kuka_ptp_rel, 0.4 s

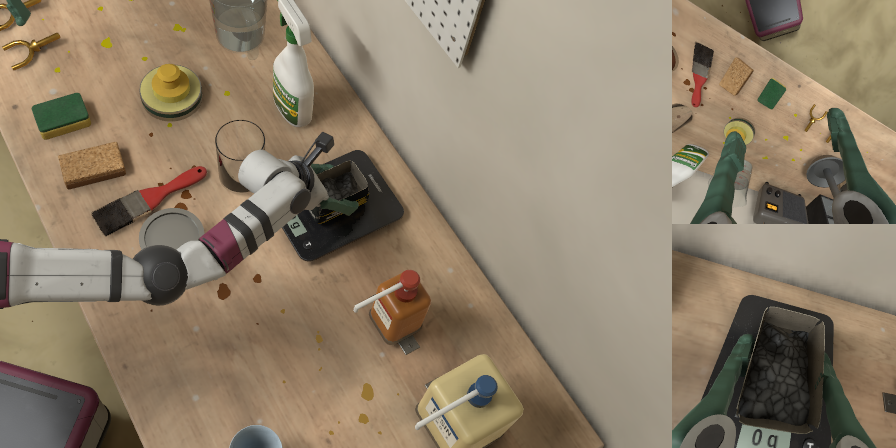R joints 25 63 47 -139 50 21, 512 -651 61, 48 -49 -72, -71 -70 0, 71. L joints 110 1 9 -156 111 -154, 524 -51 306, 0 0 -100, 0 100 0, 100. Torso joints 780. Camera -233 -762 1293, 48 7 -87, 26 -96 7

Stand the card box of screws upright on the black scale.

R: PTP_REL {A1 -0.27, A2 -0.51, A3 -0.62, A4 -0.10, A5 -0.93, A6 -0.22}
R: GRIP(62.3)
L: PTP_REL {A1 0.19, A2 -0.02, A3 -0.40, A4 0.01, A5 -0.21, A6 -0.06}
